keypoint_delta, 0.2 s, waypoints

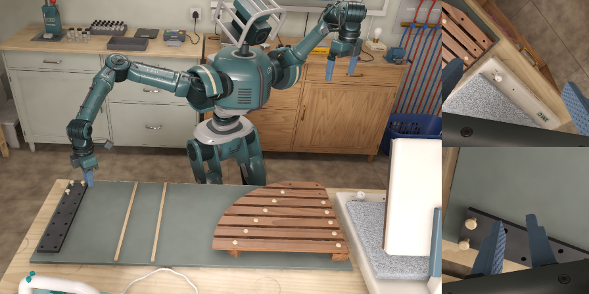R -419 863 1067, 0 100 0, 60 0 -80, 25. L 442 501 1264, 0 100 0, 81 0 59, 110. Base. Camera 952, 3 55 84, 100 -5 0

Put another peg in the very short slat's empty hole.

R451510501503500502493500494 L500500499499500500499500500 B500500500
